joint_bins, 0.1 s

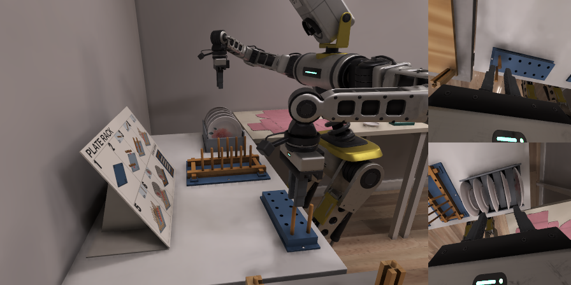R joints 109 70 -86 109 -76 108 46, 381 -330 282, 0 0 -100, -9 -100 0, 58. L joints 79 84 -82 109 -92 88 20, 367 414 130, 0 0 -100, -8 -100 0, 21. Torso joints 401. Base. Camera 627 855 447, -16 -92 -35, -98 19 -3

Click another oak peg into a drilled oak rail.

128 128 128 128 128 128 128 135 123 127 125 127 125 122 128 49 128 128 128 128
